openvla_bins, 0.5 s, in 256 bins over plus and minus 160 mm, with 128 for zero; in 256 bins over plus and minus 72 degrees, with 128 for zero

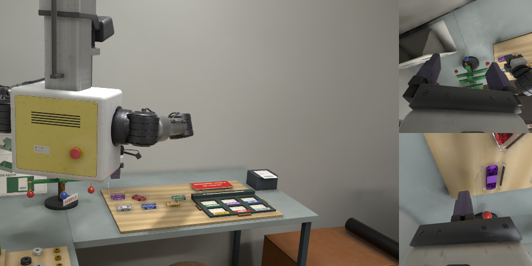R -377 192 1974, -6 97 22, 37 23 -90, 0. L -614 -76 2039, -7 97 22, 99 9 -12, 94. Base. Camera 1493, 7 -97 -22

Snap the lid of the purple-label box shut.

139 140 101 128 128 128 0 128 128 128 128 128 128 255 128 128 128
